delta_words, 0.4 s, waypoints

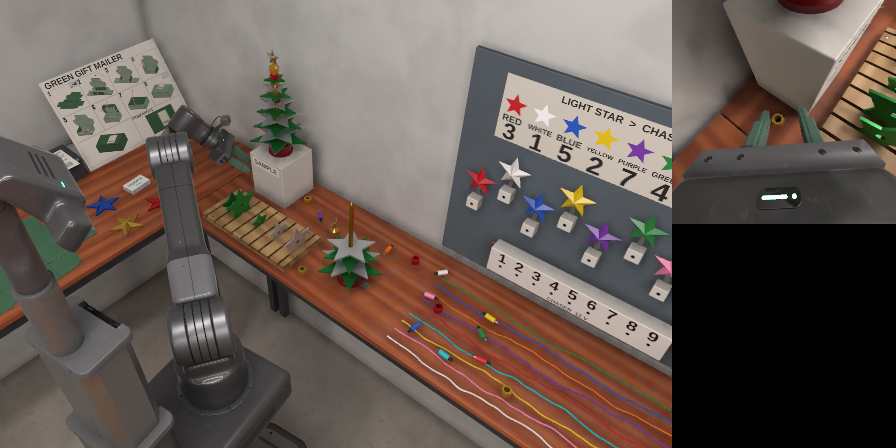R -279 1041 1397, 72 69 -2, 0 -3 -100, 40. Base. Camera 1112, 0 68 73, 100 0 0

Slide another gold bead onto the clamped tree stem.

R right 15 down 27 away 14 tipaway 1 cw 3 tipleft 1 B500500500
